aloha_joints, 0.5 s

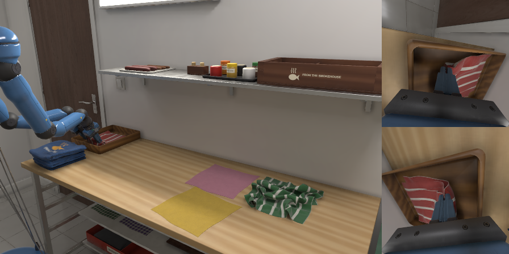R joints -20 22 73 -10 -67 -66, 649 -52 55, 49 0 -87, -87 5 -48, 3. L joints -15 21 73 -8 -66 -76, 656 88 53, 49 1 -87, 87 -5 49, 3. Torso joints 742. Base. Camera -593 -1555 724, 80 52 -30, 54 -84 -2
[-0.269, 0.368, 1.279, -0.147, -1.159, -1.331, 0.04, -0.341, 0.380, 1.269, -0.175, -1.170, -1.149, 0.03, 0.742, 0.000, 0.000, 0.000]

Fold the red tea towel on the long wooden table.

[-0.267, 0.413, 1.403, -0.156, -1.243, -1.359, 0.00, -0.325, 0.417, 1.404, -0.181, -1.253, -1.198, 0.02, 0.742, 0.000, 0.000, 0.000]
